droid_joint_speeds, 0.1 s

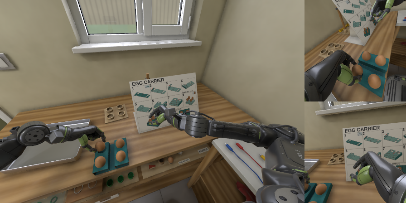R joints 53 63 -60 141 25 -59 110, 439 -113 143, 31 65 -69, 95 -25 19, 9, tips 15 29 124, 15 64 125, 6 43 74, -10 41 66, -21 39 60. L joints 58 60 -60 113 94 -56 10, 421 140 71, -25 -32 -91, -75 66 -2, 23, tips 15 -20 125, 15 -71 126, 7 -45 62, -10 -42 56, -22 -42 51. Torso joints 336. Base. Camera 105 -24 519, 76 -22 -61, -28 -96 0

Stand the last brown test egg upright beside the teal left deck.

[0.00, 0.00, 0.00, 0.00, 0.00, 0.00, 0.00, 0.90, 0.000, 0.000, 0.000, 0.000, 0.000, 0.000, 0.000, 0.000, 0.000, 0.000, 0.000, 0.000, 0.000, 0.000, 0.000, -0.12, -0.01, -0.04, -0.04, -0.06, 0.11, -0.08, 0.91, 0.000, 0.000, 0.000, 0.000, 0.000, 0.000, 0.000, 0.000, 0.000, 0.000, 0.000, 0.000, 0.000, 0.000, 0.000, 0.000, 0.000, 0.000, 0.00]
